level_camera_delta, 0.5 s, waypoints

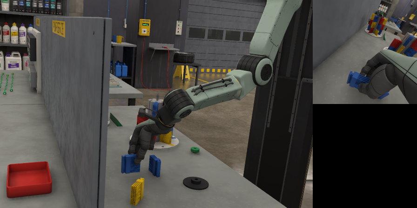R -35 429 1030, -26 96 -9, -33 0 95, 14, tips 19 39 148, 31 71 150, 8 72 150, -13 48 73. Base. Camera 510, 2 23 97, 100 -7 0

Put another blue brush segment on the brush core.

R498446603499477501486t502518495i499489496m500493497r500501496 B500500500
